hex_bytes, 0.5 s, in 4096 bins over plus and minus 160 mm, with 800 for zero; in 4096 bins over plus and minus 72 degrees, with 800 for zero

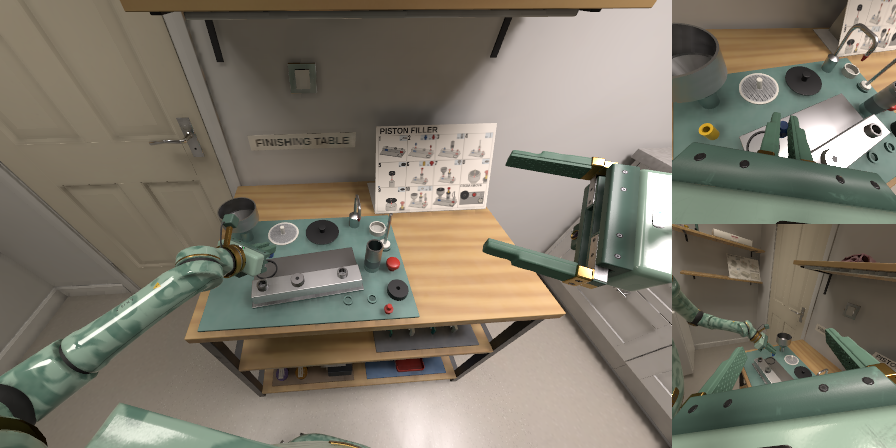R 196 181 213, -87 7 48, 42 -39 82, 110. L -178 507 409, 35 59 72, 90 0 -44, 12. Base. Camera 625, 0 71 70, 100 0 0

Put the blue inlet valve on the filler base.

8008008008008008000008F5D778F97B6801834FFF800800800
